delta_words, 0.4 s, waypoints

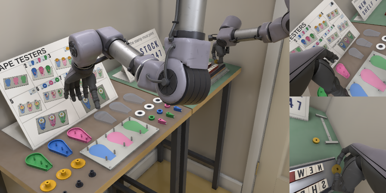R 326 662 1416, 1 100 -7, -6 7 100, 11, tips 14 27 108, 22 62 110, 5 44 66, -12 41 58, -27 38 53. L -185 541 891, 13 98 -14, 54 -19 -82, 96, tips 15 12 123, 26 -105 124, 5 -106 125, -16 -106 122, -40 -102 103. Base. Camera 708, -1 51 86, 100 2 0

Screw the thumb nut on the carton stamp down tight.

R left 1 down 2 near 4 tipnear 2 cw 49 close 11t502506498i500495497m500500497r500501498l500501498 L right 0 B500500500
